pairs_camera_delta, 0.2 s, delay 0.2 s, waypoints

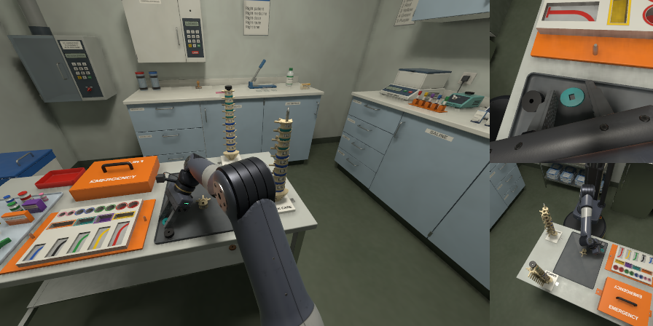R -279 199 657, -51 85 8, -60 -42 68, 44. Base. Head -12 32. Camera 540, 0 -85 -53

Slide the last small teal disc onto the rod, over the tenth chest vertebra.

position x=+0 y=-1 z=+1 rotation rx=+0.1 ry=+0.4 rz=+0.3 grip=-16 | base forward=+0 left=+0 turn_left=+0.0
